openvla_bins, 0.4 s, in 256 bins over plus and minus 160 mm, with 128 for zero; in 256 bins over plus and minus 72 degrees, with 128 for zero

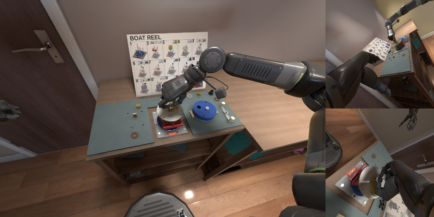R 30 -9 478, -11 49 87, -93 25 -26, 8, tips 18 31 106, 18 62 108, 6 45 62, -11 43 56, -22 42 51. L -416 59 292, 36 34 87, -70 71 1, 96, tips 15 12 123, 21 -106 124, 4 -106 125, -13 -107 122, -28 -104 102. Base. Head -13 40. Camera 461, 4 -65 -76

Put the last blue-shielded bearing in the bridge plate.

128 129 129 128 128 128 0 128 128 128 128 128 128 128 128 128 128 128 128 128 128 128 128 128 128 128 128 128 255 128 128 128 128 128 128 128 128 128 128 128 128 128 128 128 128 128 128 128 128
